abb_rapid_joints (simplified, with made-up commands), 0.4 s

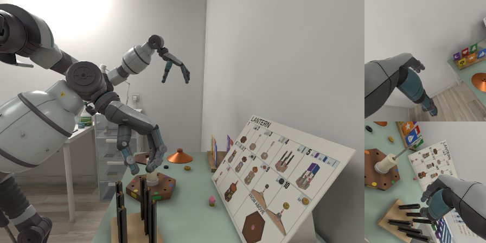R joints 25 20 -12 130 0 -94 -11, 594 -251 168, 16 -45 -88, 94 33 0, 17, tips 22 39 153, 34 77 155, 9 77 155. L joints 55 57 -8 103 56 -91 15, 701 502 398, 0 0 -100, -100 0 0, 119, tips 21 14 152, 30 -130 154, 6 -130 154. Torso joints 521. Base. Camera 657 -726 371, 7 98 -18, 100 -7 2
T_ROB_R: MoveAbsJ [24.9,19.9,-12.2,130.4,-0.3,-93.5,-11.3], v10, fine, tool0;
T_ROB_R: g_MoveTo 17.2;
T_ROB_R: Set_thumb [21.6,39.2,152.9];
T_ROB_R: Set_index [33.5,76.8,154.6];
T_ROB_R: Set_middle [8.9,76.8,154.7];
T_ROB_L: MoveAbsJ [55.1,56.8,-8.0,102.7,56.3,-91.4,15.0], v10, fine, tool0;
T_ROB_L: g_MoveTo 119.0;
T_ROB_L: Set_thumb [21.4,13.5,151.9];
T_ROB_L: Set_index [29.9,-129.6,153.6];
T_ROB_L: Set_middle [5.8,-130.1,154.5];
Set_torso [521.3];
Set_base [0.0,0.0,0.0];

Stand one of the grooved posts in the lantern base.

T_ROB_R: MoveAbsJ [24.1,20.0,-12.1,130.0,-0.4,-92.2,-11.2], v20, fine, tool0;
T_ROB_R: g_MoveTo 17.6;
T_ROB_R: Set_thumb [21.7,38.9,152.9];
T_ROB_R: Set_index [33.6,77.1,154.1];
T_ROB_R: Set_middle [9.0,76.9,154.3];
Set_base [0.1,0.0,0.0];
